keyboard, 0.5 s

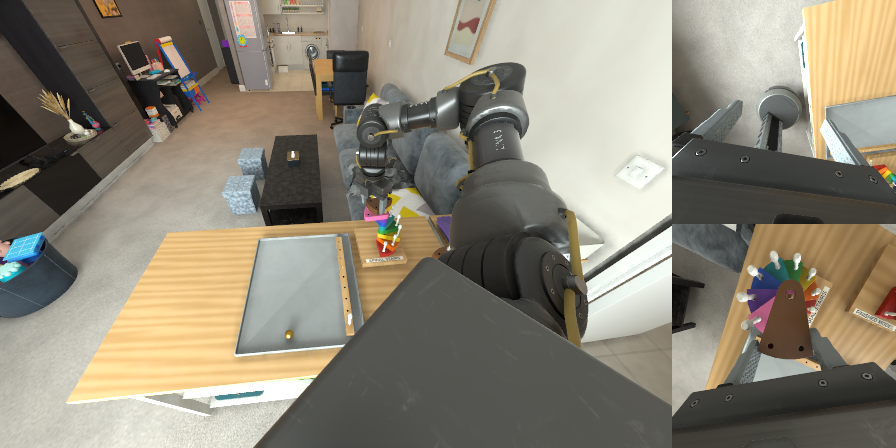R 129 499 594, 12 99 12, 69 0 -73, 67. L -495 325 -10, 0 100 0, 32 0 95, 110. Base. Head -45 45. Camera 755, 0 71 71, 100 0 0

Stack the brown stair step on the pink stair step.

R> a2 f12 w1 e1 x15
